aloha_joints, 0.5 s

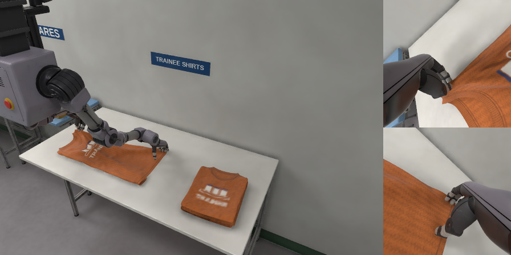R joints 20 -1 48 6 -31 -11, 562 -248 823, 0 0 -100, 99 12 0, 71, tips 15 4 124, 24 90 125, 5 90 125, -15 90 122, -36 86 110. L joints 9 8 74 9 -60 -3, 479 337 869, -24 0 -97, -97 0 24, 0, tips 15 -43 122, 21 -58 125, 5 -57 125, -11 -53 122, -29 -53 109. Torso joints 660. Base. Camera -583 -1060 1900, 76 38 -53, 46 -89 2
[0.162, 0.143, 1.286, 0.157, -1.050, -0.046, 0.00, 0.015, -0.043, 0.122, 0.021, -0.058, 0.125, 0.005, -0.057, 0.125, -0.011, -0.053, 0.122, -0.029, -0.053, 0.109, 0.352, -0.018, 0.830, 0.106, -0.538, -0.192, 0.74, 0.015, 0.004, 0.124, 0.024, 0.090, 0.125, 0.005, 0.090, 0.125, -0.015, 0.090, 0.122, -0.036, 0.086, 0.110, 0.660, 0.000, 0.000, 0.000]

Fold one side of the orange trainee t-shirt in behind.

[0.160, 0.144, 1.288, 0.158, -1.052, -0.046, 0.00, 0.019, -0.067, 0.110, 0.020, -0.041, 0.118, 0.005, -0.048, 0.121, -0.011, -0.052, 0.122, -0.030, -0.053, 0.109, 0.383, -0.018, 0.733, 0.118, -0.473, -0.206, 0.75, 0.015, 0.003, 0.124, 0.024, 0.090, 0.125, 0.005, 0.090, 0.125, -0.014, 0.090, 0.122, -0.037, 0.090, 0.108, 0.660, 0.000, 0.000, 0.000]
